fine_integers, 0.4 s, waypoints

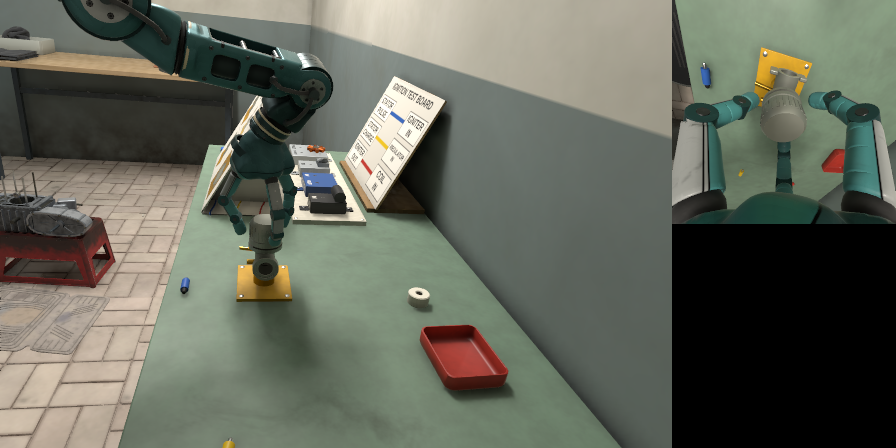R 543 86 907, 9 -4 -100, 95 -31 9, 66, tips 0 -41 153, 36 21 152, -35 20 153. Base. Camera 458 -610 1234, 26 88 -41, 97 -24 10
54262,8615,90705,24744,18008,731,6579,0,-4147,15258,3572,2062,15227,-3540,2044,15269,0,0,0

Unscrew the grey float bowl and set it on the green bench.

54207,8518,90651,29757,6496,265,5979,0,-3646,15258,3172,1862,15227,-3040,1744,15269,-3,0,1
